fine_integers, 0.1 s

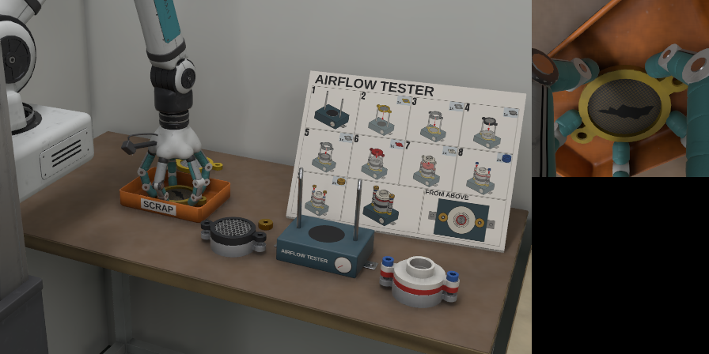R 476 -81 21, 0 0 -100, 100 -3 0, 85, tips 0 -43 146, 44 -14 147, 32 44 147, -31 45 147, -44 -14 147. Camera -783 -767 690, 85 33 -40, 37 -93 2
47584,-8109,2070,-22501,-21873,-9,8464,0,-4252,14621,4418,-1416,14650,3196,4360,14667,-3126,4450,14658,-4433,-1395,14657

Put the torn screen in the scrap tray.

47568,-8103,2076,-22498,-21871,-7,8827,0,-4552,14621,4718,-1516,14650,3296,4560,14667,-3326,4650,14658,-4733,-1495,14657
